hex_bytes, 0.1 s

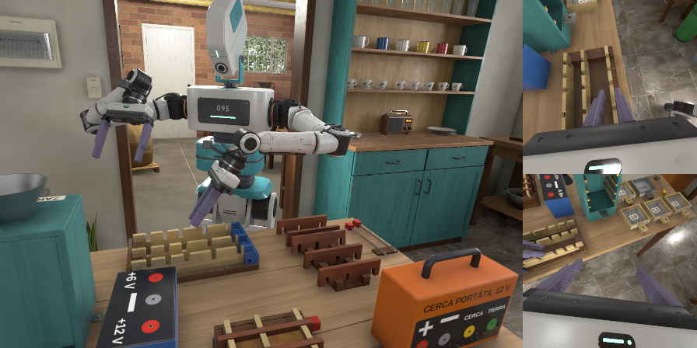R -419 255 914, -12 82 -56, -98 0 21, 128. L -168 395 794, -52 83 -18, -33 0 94, 23. Base. Camera 486, 1 31 95, 100 -4 0

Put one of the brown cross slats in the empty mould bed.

800800800800800800000766757757800800800D13800800800
